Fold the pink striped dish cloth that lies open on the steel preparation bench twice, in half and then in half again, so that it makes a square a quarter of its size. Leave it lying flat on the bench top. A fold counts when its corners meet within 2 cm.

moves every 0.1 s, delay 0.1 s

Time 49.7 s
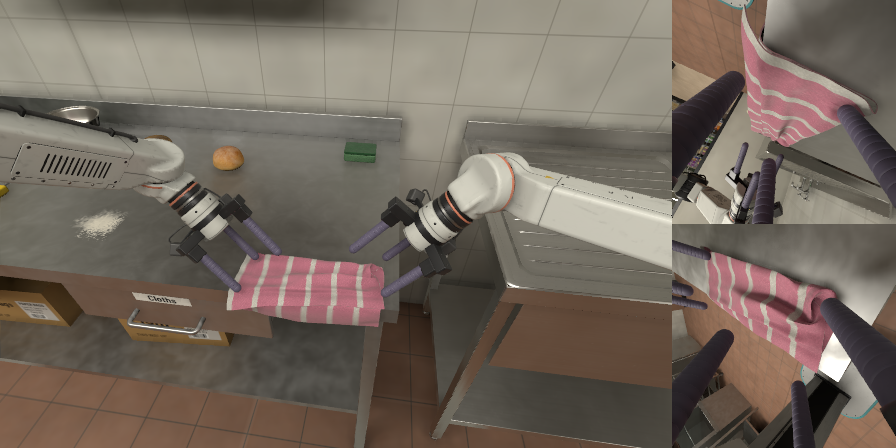C541 R517619358435576503550539578093e627563285 L462625364562575478474547584099e392523301

R511505492
R511505493
R509503494
R505502496
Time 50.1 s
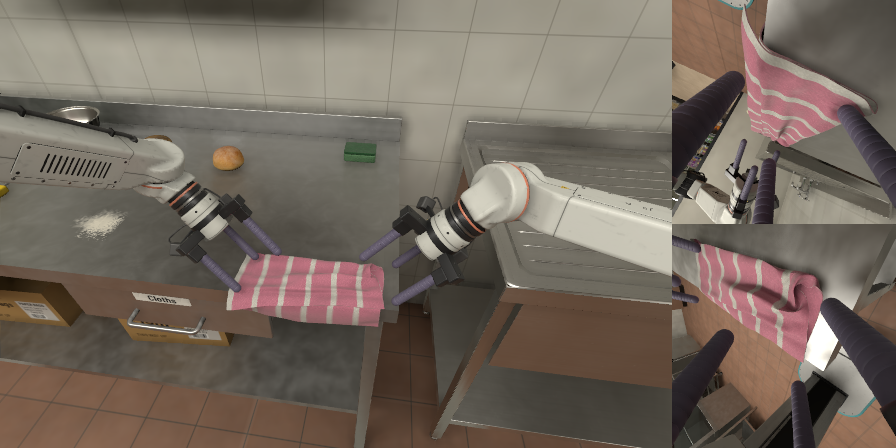C541 R522621355435576503550539578093e630564282 L462625364562575478473547584099e392523301

R501500498
hold
hold
R495498505499500500500
R490497511497500500500
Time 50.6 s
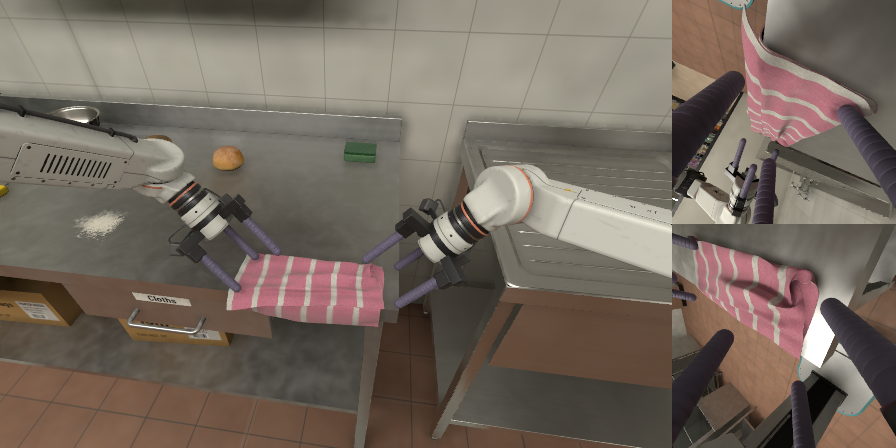C541 R522621355435576503550539577093e630564283 L462625364562575478473546584099e392523301

R487497512497500500500
R486498511497500501500
R486500508497500501500
R486503505498500500500
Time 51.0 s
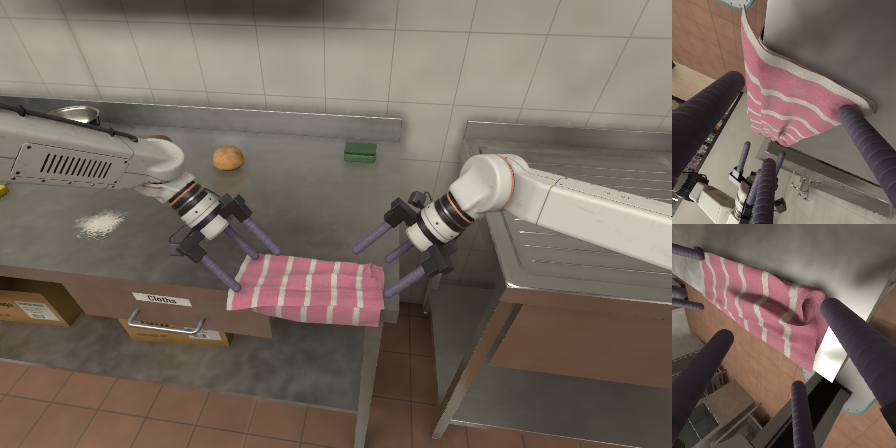C541 R516621360435576499549543575093e623564289 L462625364562575478473546584099e392523301

R489505500498500500500
R494506496
R498505495499500501500
R500503494
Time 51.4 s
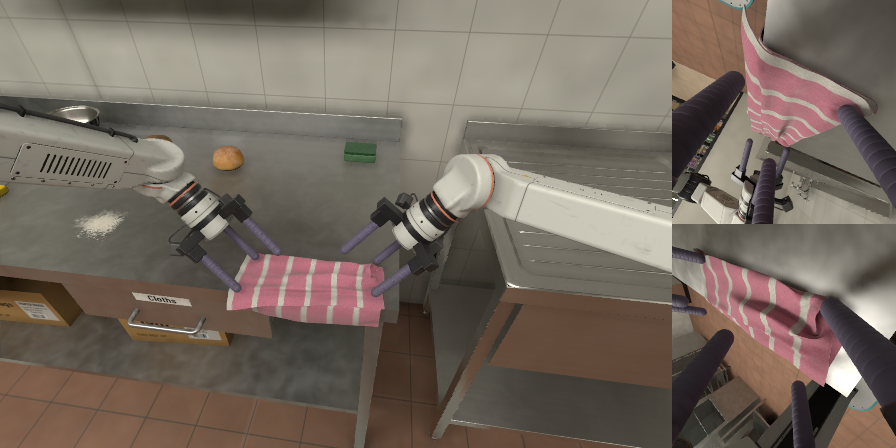C541 R512623360435576497549546574093e622565291 L462625364562575478474547584099e392523301

R500503494
R500503495499500500500
R501504497498500500500
R501505498498500500500
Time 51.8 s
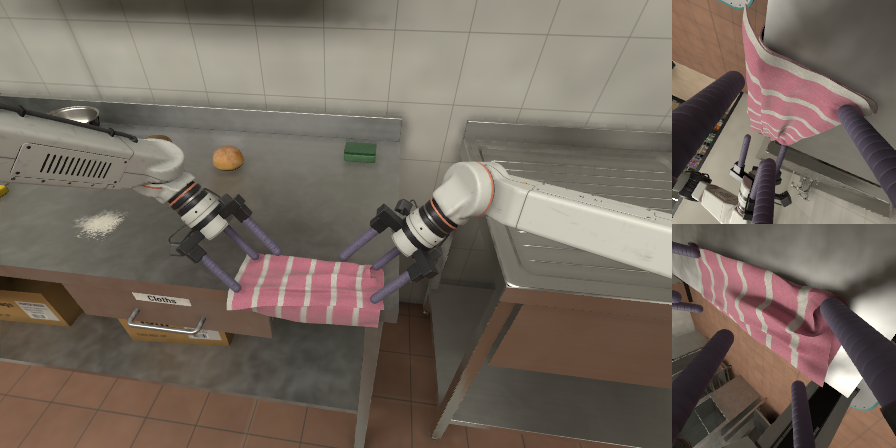C541 R512625358434575496549547574093e622566291 L462625364562575478474546584099e392523301

R500504498498500500500
hold
hold
R499504490 L499502491
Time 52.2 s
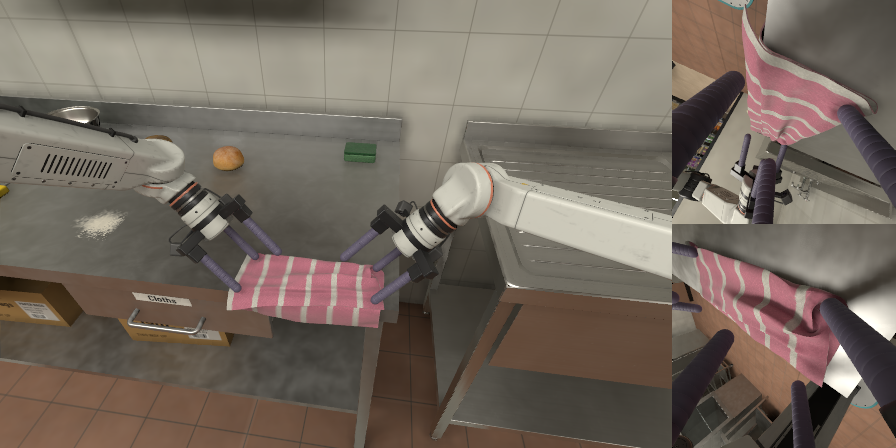C541 R512625358434575495549547573093e622566291 L462625364562575478474546585099e392523301

R498504483 L498502483
R497504478 L497502477
R497504476 L497502476
R497504477 L497502478
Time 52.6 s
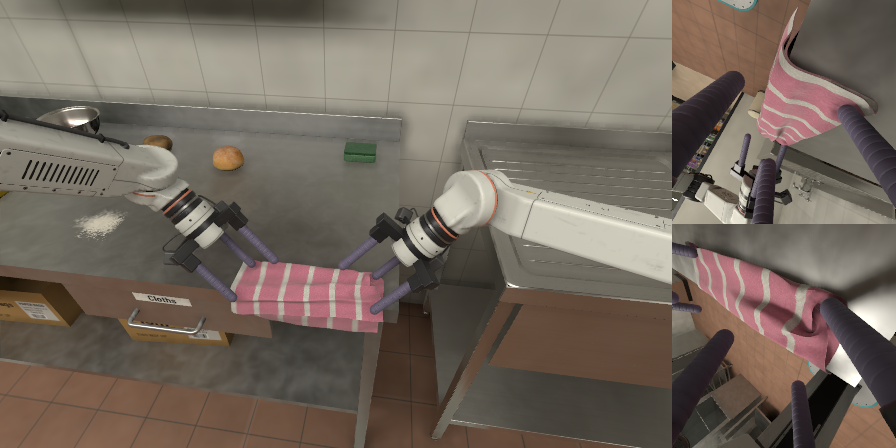C541 R511625351434575495549547573093e625566288 L461625357562575478473546585100e388521296

R498504481 L498502482
hold
R500504498 L500502498
R500504502 L501502502
